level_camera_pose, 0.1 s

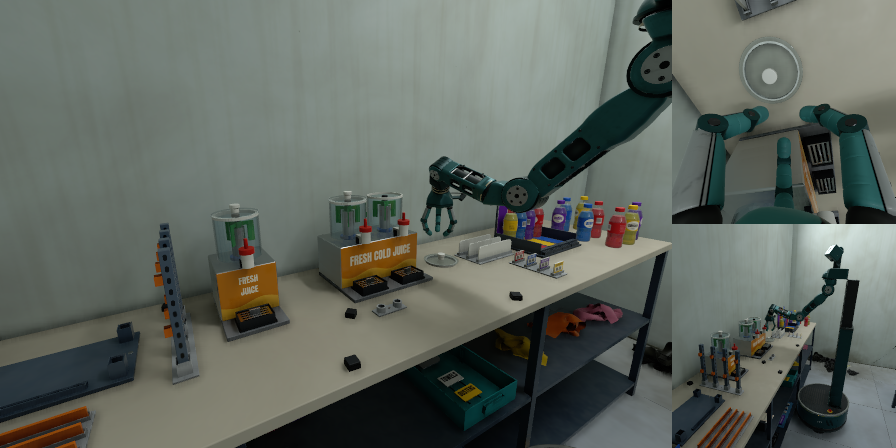R 361 315 1097, -1 100 3, -30 3 -95, 43, tips 0 -30 152, 26 15 152, -26 15 152. Base. Camera 452, -1 24 97, 100 4 0
R590579524499600503470503405043t500500500i500500500m500500500 B500500500

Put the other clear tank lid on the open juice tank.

R595589530500600501470501405044i501500500
